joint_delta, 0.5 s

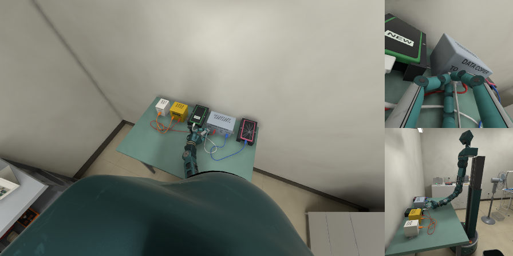R joints -38 3 69 62 16 32, 541 181 43, 95 -28 -14, -27 -96 10, 1, tips 0 -4 148, 10 6 151, -9 5 151. Torso joints 722. Base. Head 30 57. Camera 85 35 783, 48 27 -84, 50 -87 0

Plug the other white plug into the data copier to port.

R502498506497497502526t500520486i468482473m533485473 B500500500
